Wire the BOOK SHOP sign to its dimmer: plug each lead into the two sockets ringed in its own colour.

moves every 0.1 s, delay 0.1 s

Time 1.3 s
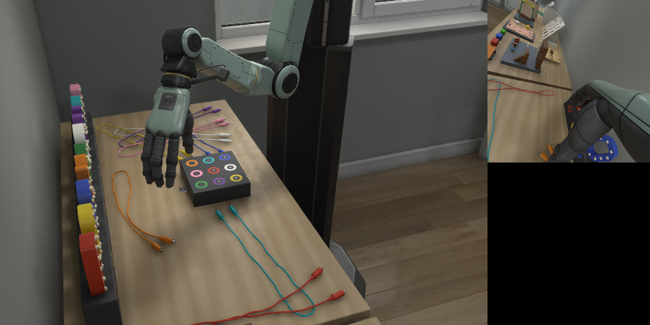C533 R469647472500600500472500404115t519487648i527625649m505626650r484626645e529631553

hold
Rm500498500
Ri497500500m500477498r500488501
Ri495500500m501448482r500451492
Ri493500499m502436455r502430465
Rm502454450r503441438
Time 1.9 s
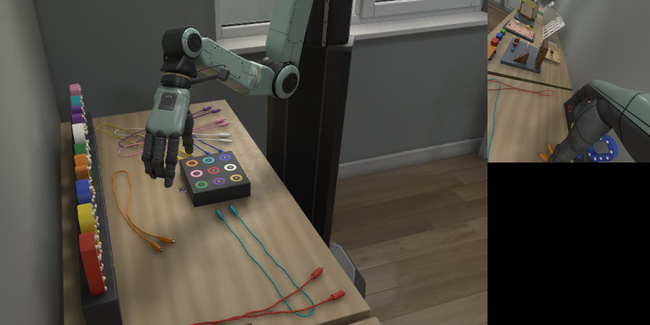C533 R469647472500600500472500404098t519487648i523624649m506584639r483591643e529631553

Rm502481465r503473445
Rr501495471
Rm500499493r500500491
Ri500501500m500500494
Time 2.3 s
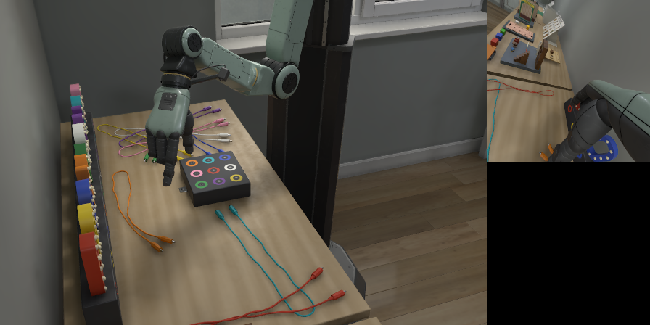C533 R469647472500600500472500404081t520487647i520621650m508553595r486548581e529631553

R499503501t500503501i500497500m500500496r500500499
R497509503t500507501i500493500
R493517505500500499500t500510501i500491500
R490524507500500497500t500511500i500491500
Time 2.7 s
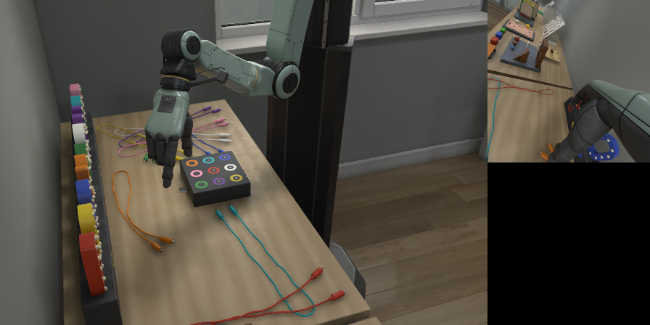C533 R468650473500600500472500404073t520492649i520615650m508553590r487548580e530631553

R487533510499500493500t500510500i500490500
R484541512498501489500t500510500i500490498
R482544513496503487500t500510500i500489492
R482545514495506487500t500510495i501490486
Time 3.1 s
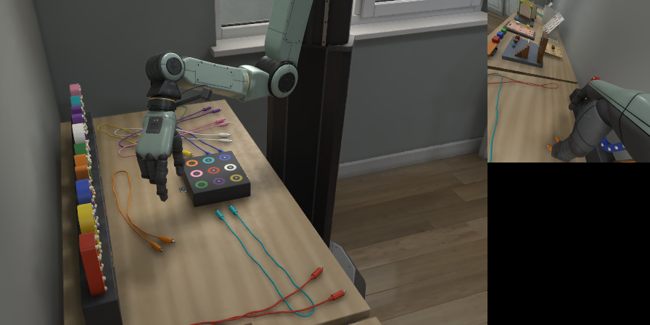C533 R463665477513599498472502404053t520505649i520601649m508553590r486548580e528631555

R482545514495508489500t501511488i502491483
R483544514496509492500t501510484i502492489
R483544514497508494500t501507487i501491495
R483545513498506496500t501507491i501490499
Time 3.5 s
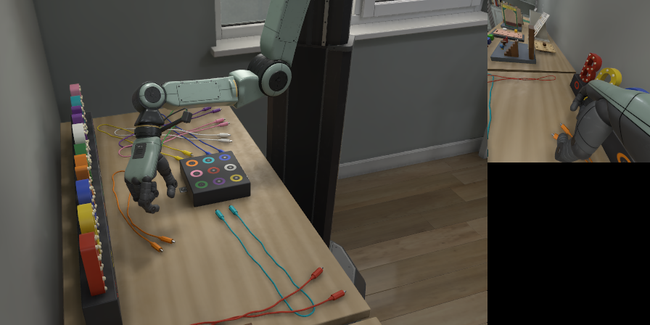C533 R456685483529595488461501408032t521520635i522588631m508553590r487548580e525630557

R486541511499504498500t501508496i501495500
R491533507t501510498i501495500
R496524503i500496500
R498515501t500503500i500496500
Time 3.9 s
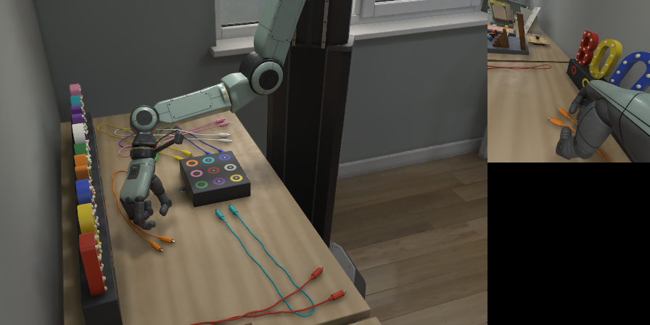C533 R451702487532594485457500410017t522530629i523580631m508553590r487548580e519629557

R500509501t500501500
R500504500t500502500
Rt500503500
Rt500501499i500498499m500500499
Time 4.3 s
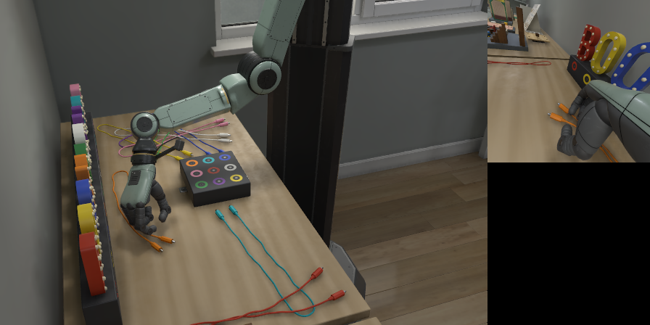C533 R451705487531594485457500410013t522533629i523577631m508553590r486548580e518628556

Rt500503498i501496498m500500497r500501498
Rt500500499i500499500m500499500r500501500
Rt500501501i500502501m500500501r500500501
Rt500500501
Ri500501500
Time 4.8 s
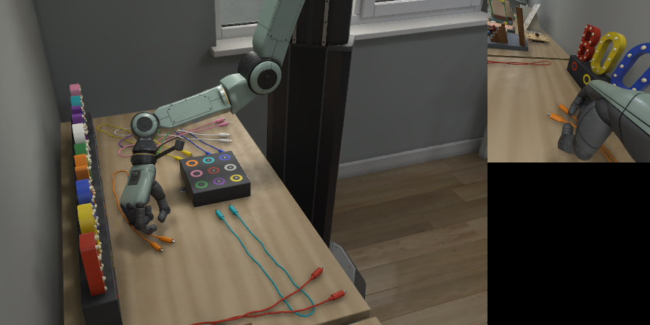C533 R451705487531594486457500410010t522535629i524577631m508552589r487549580e518629556

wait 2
R503502498
R507504495
R510506492499500500500
R511509491
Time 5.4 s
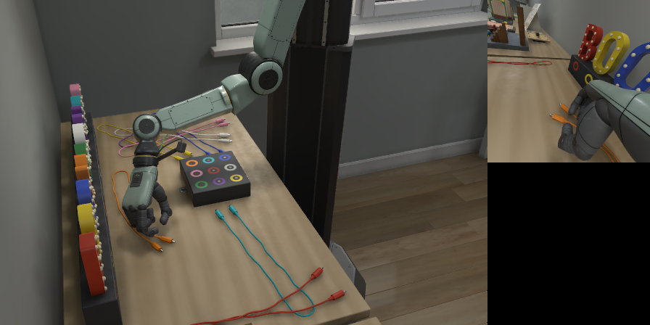C533 R452706486531594485457500410010t522536629i524577630m508552589r486548580e519629556

R508511493
R504511497
R502508500
R502503504500499500500
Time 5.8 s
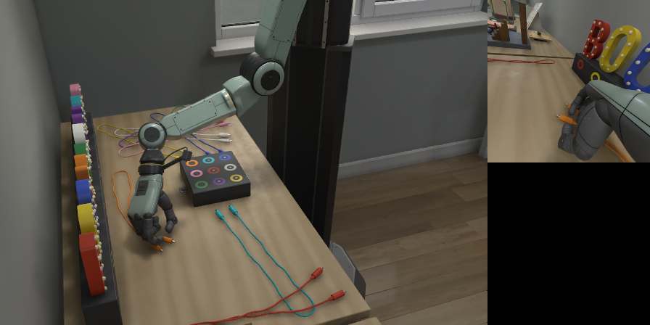C533 R455711483531594485457500410010t522536629i524577630m508552589r486548580e519629556

R503501506500498500500
R503501506
R503501506500499500500
R502502506i499500500
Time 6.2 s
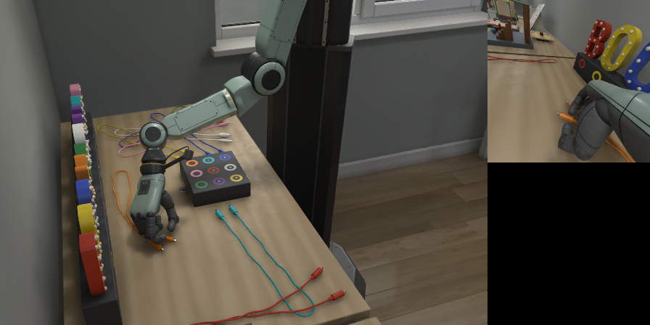C533 R456711485531594485458499409010t522536629i524577630m508552589r486548580e520629556

R502502506500499500500
R503501506501498500500
R503502504
R501504501
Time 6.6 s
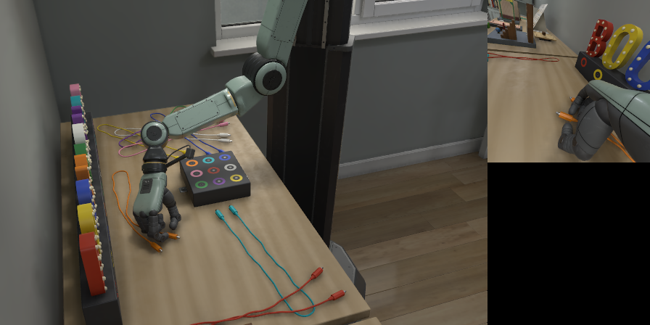C533 R458712488531594486460500408010t522535629i523577630m508552589r486548580e521630557

R500505499
R499505498
hold
R500503500
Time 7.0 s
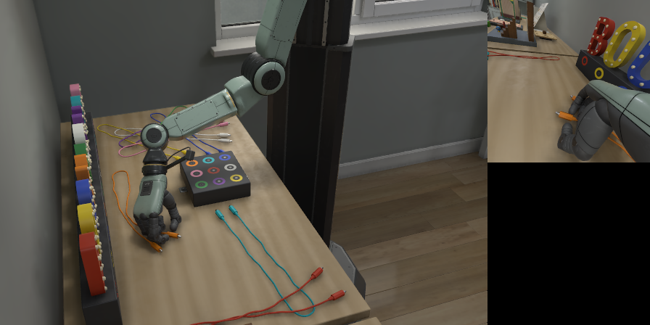C533 R457714488531594486460500408010t523535628i523577630m508552589r486548580e520629557

hold
Rt499500501
Ri500500501
Rt499503501i500497501
Rt499504500i501496500
Rt499504500i501495500
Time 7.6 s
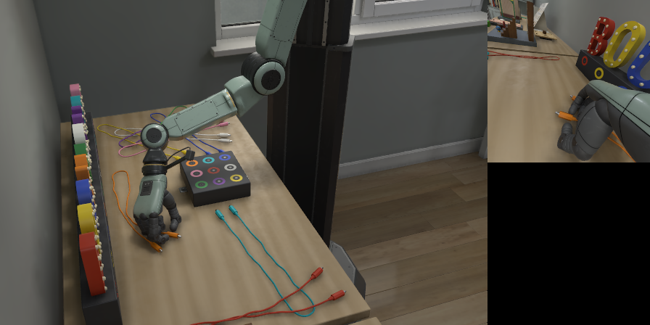C533 R457713488531594486460500408010t523536628i523576630m508552589r486548580e520629557

Ri500495500
Ri500496501
Rt499502501i500495501
Ri500495500
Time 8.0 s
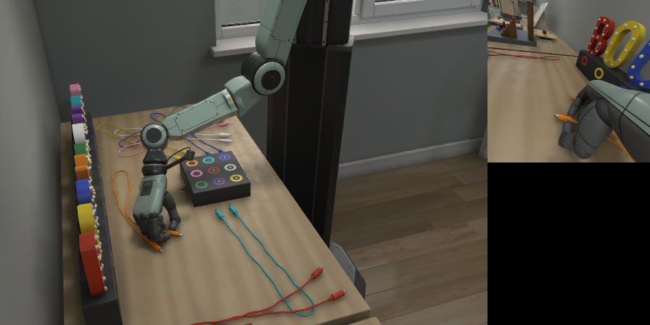C533 R457714488531594486460500408003t523539628i524571630m508552589r486548580e520629557

R501503500t499499500i500499499
Rt500507497i501494496m500500498r500500498
Rt501513493i503488492m500500496r500500496
Rt501517492i503484491
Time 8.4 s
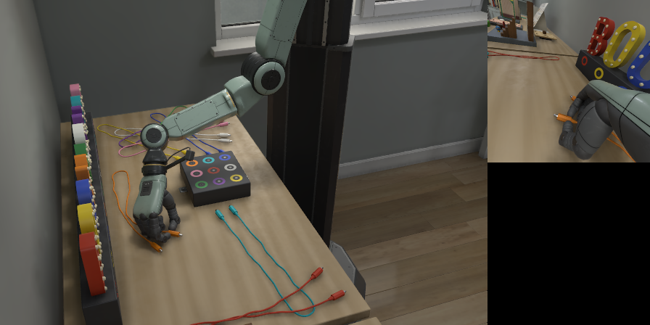C533 R457714488531594486460500408002t523540628i524569630m508553589r486548580e520629557

Rm500500496r500500496
Rt502517492i502484491m500500496r500500497
Rt502518492i501485492m500500496r500500497
R500500500m500500496r500501497
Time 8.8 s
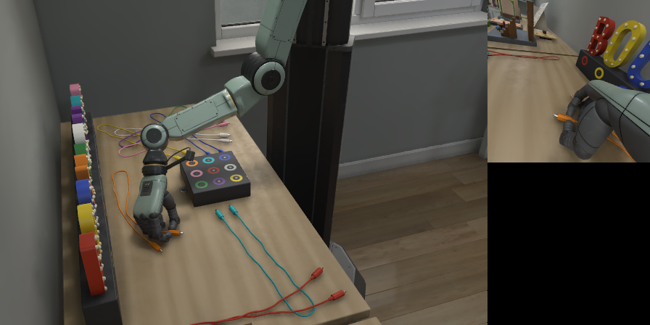C533 R457714488531594487460500408000t523541627i526567629m508553584r487549574e520629557

R500498500m500500496r500501497
R500495499
R500492499t502513494i502488494m500500497r500501497
R501489500t502509496i502492496m500500497r500501497
